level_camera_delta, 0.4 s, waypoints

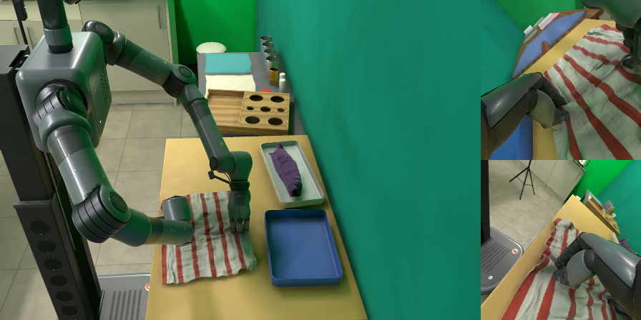R -188 1061 1023, 0 100 0, -4 0 100, 0, tips 17 33 123, 24 48 124, 6 47 124, -13 48 121. L -8 1061 1037, 0 100 -1, -8 1 100, 0, tips 17 -33 123, 24 -48 124, 6 -47 124, -13 -48 121. Base. Camera 1077, 0 60 80, 100 -1 0

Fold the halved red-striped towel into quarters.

R503466494t501511497i500495498m500497498r500500500 L504465494t501489497i499506498m500503499r499499500 B500500500
